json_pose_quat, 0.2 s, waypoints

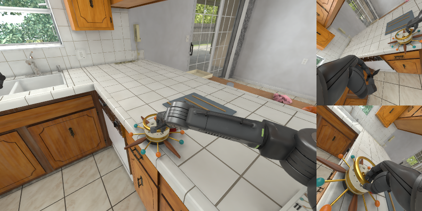R 570 89 103, 19 7 -98, 85 48 20, 5, tips 13 32 105, 20 49 105, 6 49 106, -8 34 49, -17 32 45. L 332 454 343, 0 0 -100, -100 0 0, 5, tips 15 -26 90, 16 -50 92, 5 -37 56, -8 -34 50, -17 -32 45. Base. Head 11 30. Camera 141 19 474, 85 17 -51, 19 -98 0
{"right": {"position": [0.570, 0.089, 0.103], "rotation": [0.065, 0.503, 0.858, 0.079], "gripper": 0.005, "thumb": [0.013, 0.032, 0.105], "index": [0.020, 0.049, 0.105], "middle": [0.006, 0.049, 0.106], "ring": [-0.008, 0.034, 0.049], "little": [-0.017, 0.032, 0.045]}, "left": {"position": [0.332, 0.454, 0.343], "rotation": [0.001, -0.707, 0.707, -0.001], "gripper": 0.005, "thumb": [0.015, -0.026, 0.090], "index": [0.016, -0.050, 0.092], "middle": [0.005, -0.037, 0.056], "ring": [-0.008, -0.034, 0.050], "little": [-0.017, -0.032, 0.045]}, "base": [0.000, 0.000, 0.000], "head": [0.195, 0.530]}

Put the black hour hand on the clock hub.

{"right": {"position": [0.574, 0.092, 0.086], "rotation": [0.058, 0.503, 0.861, 0.054], "gripper": 0.000, "thumb": [0.015, 0.049, 0.097], "index": [0.019, 0.040, 0.102], "middle": [0.005, 0.039, 0.101], "ring": [-0.008, 0.034, 0.050]}, "left": {"position": [0.333, 0.454, 0.343], "gripper": 0.000, "thumb": [0.015, -0.029, 0.089], "index": [0.016, -0.046, 0.090]}}
